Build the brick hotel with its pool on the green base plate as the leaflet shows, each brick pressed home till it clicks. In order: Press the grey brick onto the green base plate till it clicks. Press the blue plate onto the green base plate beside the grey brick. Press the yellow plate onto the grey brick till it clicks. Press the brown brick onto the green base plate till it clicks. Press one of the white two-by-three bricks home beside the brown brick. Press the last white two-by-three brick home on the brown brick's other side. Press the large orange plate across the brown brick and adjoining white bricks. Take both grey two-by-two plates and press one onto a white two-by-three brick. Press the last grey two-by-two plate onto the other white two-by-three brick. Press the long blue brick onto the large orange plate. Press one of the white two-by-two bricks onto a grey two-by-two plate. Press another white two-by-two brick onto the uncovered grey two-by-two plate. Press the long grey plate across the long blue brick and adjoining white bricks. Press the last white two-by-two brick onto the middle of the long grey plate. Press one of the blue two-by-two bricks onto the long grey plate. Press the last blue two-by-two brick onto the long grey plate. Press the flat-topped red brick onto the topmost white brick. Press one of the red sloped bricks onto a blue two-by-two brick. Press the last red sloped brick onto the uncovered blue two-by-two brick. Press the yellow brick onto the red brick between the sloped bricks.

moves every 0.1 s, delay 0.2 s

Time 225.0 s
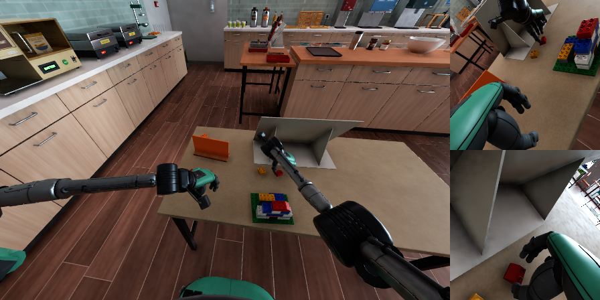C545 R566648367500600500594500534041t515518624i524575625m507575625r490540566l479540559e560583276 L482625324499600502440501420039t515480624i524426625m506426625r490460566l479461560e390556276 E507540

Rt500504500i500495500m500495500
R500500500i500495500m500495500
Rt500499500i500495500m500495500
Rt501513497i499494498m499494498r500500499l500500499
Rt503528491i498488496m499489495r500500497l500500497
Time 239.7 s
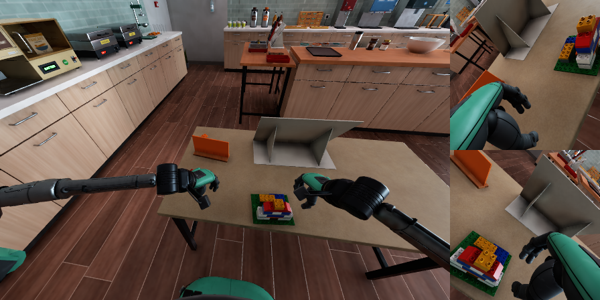C545 R565614313500600501506499600039t515520624i524573625m507574625r490541565l479539559e616575222 L482625324499600502440501420039t515480624i524426625m506426625r490460566l479461560e389556277 E507540

R535488496
R527490497500500500500
R518493498
R510496498
hold
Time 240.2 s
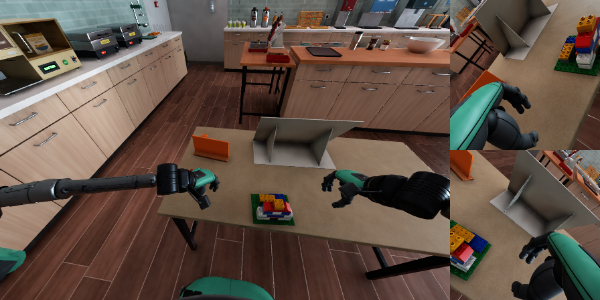C545 R584608310499600501505499600039t515520624i524573625m507574625r490540566l479539559e627548214 L482625324499600502440501420039t515480624i524426625m506426625r490460566l479461560e390556276 E507540

hold
R500500501
hold
hold
hold
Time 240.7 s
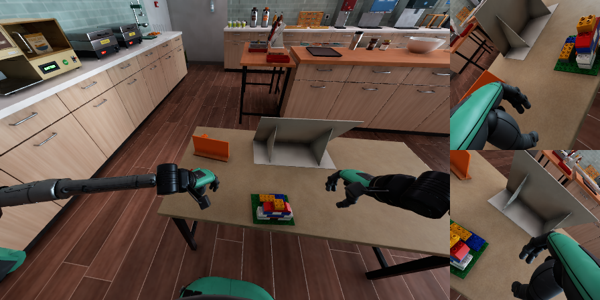C545 R585608310500600501505499600039t515520624i524573625m507574625r490540566l479539559e626550211 L482625324499600502440501420039t515480624i524426625m506426625r490460566l479461560e390556276 E507540

hold
hold
hold
hold
hold
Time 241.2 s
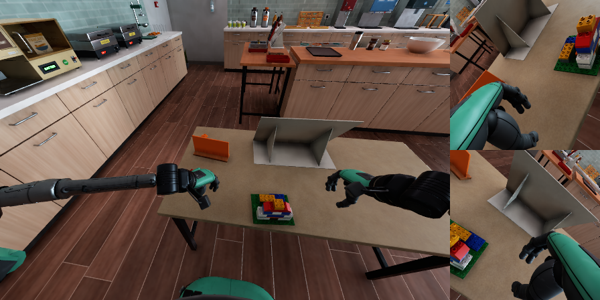C545 R585608310500600501505499600039t515520624i524573625m507574625r490540566l479539559e626550211 L482625324499600502440501420039t515480624i524426625m506426625r490460566l479461560e390556277 E507540

hold
hold
hold
hold
hold
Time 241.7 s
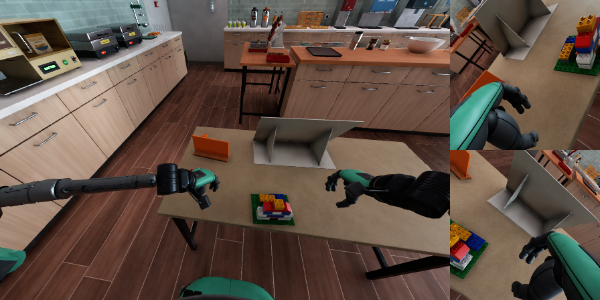C545 R585608310500600501505499600039t515520624i524573625m507574625r490540566l479539559e626550211 L482625324499600502440501420039t515480624i524426625m506426625r490460566l479461560e390556277 E507540

done
